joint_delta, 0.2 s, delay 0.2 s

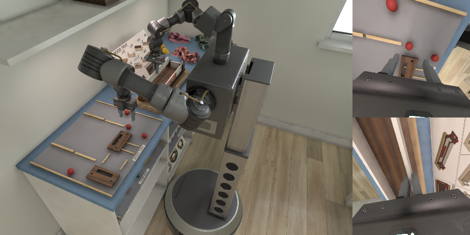R joints 112 41 -123 104 -69 11 -119, 519 -328 128, 0 -1 -100, 100 0 0, 7. L joints 115 11 -128 114 -51 10 -82, 465 122 112, 0 0 -100, -100 -1 0, 62. Torso joints 726. Base. Camera -108 885 948, 27 -69 -67, -92 -39 3

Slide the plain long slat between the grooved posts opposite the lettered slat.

R499502500502502496501493 L500501500500500500500500 B500500500
